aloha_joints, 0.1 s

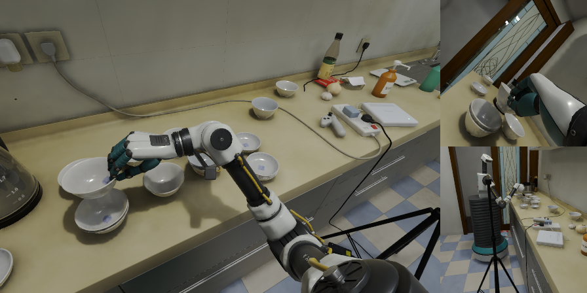R joints 24 29 123 96 -67 -40, 479 -90 1013, 29 69 -67, 14 66 74, 0, tips 18 43 123, 22 56 126, 4 52 124, -13 52 122, -28 52 110. Torso joints 277. Base. Head -38 37. Camera 105 -57 1384, 57 -49 -66, -61 -79 5
[0.422, 0.509, 2.143, 1.682, -1.172, -0.705, 0.00, 0.018, 0.043, 0.123, 0.022, 0.056, 0.126, 0.004, 0.052, 0.124, -0.013, 0.052, 0.122, -0.028, 0.052, 0.110, 0.277, 0.000, 0.000, 0.000, -0.661, 0.644]

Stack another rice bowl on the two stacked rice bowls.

[0.376, 0.516, 2.183, 1.713, -1.163, -0.727, 0.00, 0.015, 0.074, 0.105, 0.019, 0.032, 0.114, 0.005, 0.044, 0.120, -0.012, 0.046, 0.119, -0.028, 0.052, 0.110, 0.277, 0.000, 0.000, 0.000, -0.660, 0.644]
